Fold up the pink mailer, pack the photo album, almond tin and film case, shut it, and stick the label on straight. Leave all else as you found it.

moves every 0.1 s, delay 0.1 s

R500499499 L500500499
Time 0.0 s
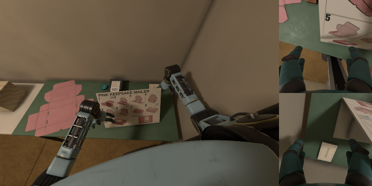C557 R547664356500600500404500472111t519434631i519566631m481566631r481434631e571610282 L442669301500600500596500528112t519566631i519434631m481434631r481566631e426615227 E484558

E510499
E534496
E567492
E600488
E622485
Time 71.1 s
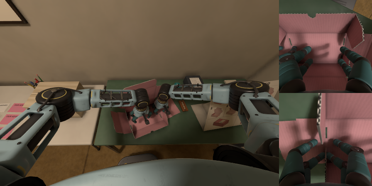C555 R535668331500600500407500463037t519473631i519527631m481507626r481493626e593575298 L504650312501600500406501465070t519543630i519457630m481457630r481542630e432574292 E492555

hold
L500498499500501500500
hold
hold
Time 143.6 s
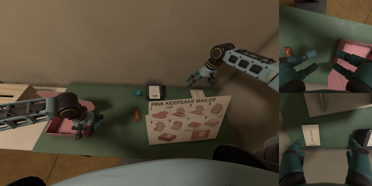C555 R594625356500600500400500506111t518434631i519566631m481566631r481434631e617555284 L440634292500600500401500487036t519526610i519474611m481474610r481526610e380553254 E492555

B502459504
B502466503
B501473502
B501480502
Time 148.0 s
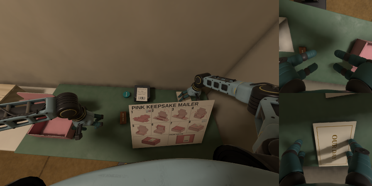C555 R594669355499600500400499505111t518435631i519566631m481567630r481435631e604572291 L440634292500600500401500487036t519526610i519474611m481474610r481526610e379553254 E492555

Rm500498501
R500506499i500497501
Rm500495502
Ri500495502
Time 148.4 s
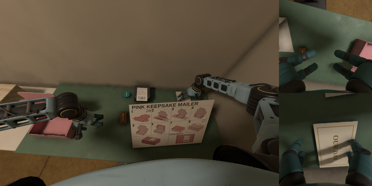C555 R594670355497600501400497505111t518435631i519568630m481568630r481435631e604572292 L440634293500600500401500487036t519526610i519474611m481474610r481526610e379553255 E492555

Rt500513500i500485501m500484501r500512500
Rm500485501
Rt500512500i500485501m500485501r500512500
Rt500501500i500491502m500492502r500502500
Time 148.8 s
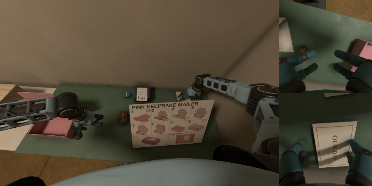C555 R594670355497600501400497505101t518446631i519564629m481564629r481444631e604573292 L440634293500600500401500487036t519526610i519474611m481474610r481526610e379553255 E492555

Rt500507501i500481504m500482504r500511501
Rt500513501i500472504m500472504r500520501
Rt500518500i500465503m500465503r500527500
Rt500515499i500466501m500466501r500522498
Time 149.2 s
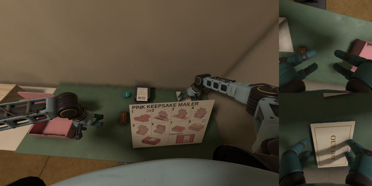C555 R593669355497600501400497505085t518456632i519557630m481556631r481457632e605572292 L440634293500600500401500487036t519526610i519474611m481474610r481526610e379553255 E492555

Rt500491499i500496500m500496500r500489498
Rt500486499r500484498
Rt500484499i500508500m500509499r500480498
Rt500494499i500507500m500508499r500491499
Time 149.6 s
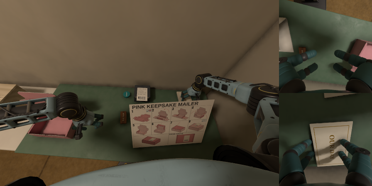C555 R594669355497600501400497505080t518450631i519546631m481546631r481453631e605572292 L440634293500600500401500487036t519526610i519474611m481474610r481526610e379553255 E492555

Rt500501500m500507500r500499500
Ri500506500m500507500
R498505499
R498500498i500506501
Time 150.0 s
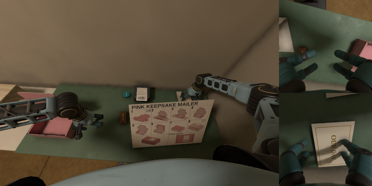C555 R594669355497600500400497505083t518449631i519548630m481552631r481448631e604572292 L440634293500600500401500487036t519526610i519474611m481474610r481526610e379553255 E492555

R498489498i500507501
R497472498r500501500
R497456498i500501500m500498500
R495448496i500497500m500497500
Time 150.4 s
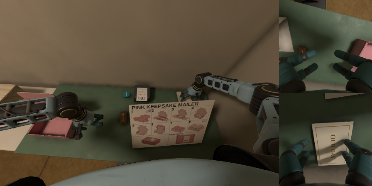C555 R593664354499600500400499505089t518449631i519555631m481554631r481449631e608568289 L440633292500600500401500487036t519526610i519474611m481474610r481526610e378553254 E492555

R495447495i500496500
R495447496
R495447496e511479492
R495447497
